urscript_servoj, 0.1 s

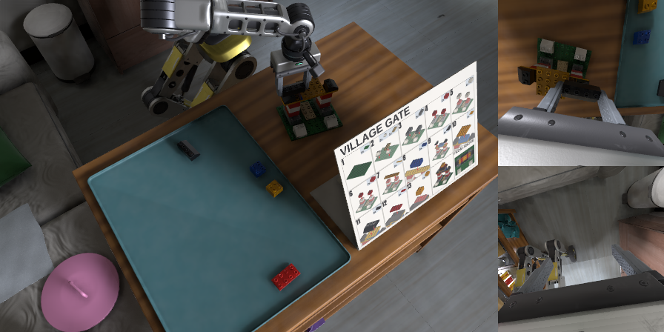R joints 43 97 -22 128 -73 103 -144, 281 -371 887, 0 0 -100, 0 -100 0, 110. L joints 143 30 53 114 49 76 -81, -58 522 932, 1 0 -100, 96 -28 1, 63. Torso joints 239. Base. Camera 404 1065 1735, -25 -44 -86, -83 56 -4
servoj([0.7451, 1.6999, -0.3913, 2.2308, -1.2698, 1.7901, -2.5187]) # right
rq_move(0) # right
servoj([2.5020, 0.5323, 0.9167, 1.9940, 0.8465, 1.3295, -1.4133]) # left
rq_move(110) # left
set_torso([0.239])
set_base([0.000, 0.000, 0.0000])

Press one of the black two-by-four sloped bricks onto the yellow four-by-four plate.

servoj([0.7452, 1.6994, -0.3905, 2.2313, -1.2702, 1.7909, -2.5180]) # right
servoj([2.6163, 0.5963, 0.7790, 1.9318, 0.8055, 1.3330, -1.4917]) # left
rq_move(133) # left
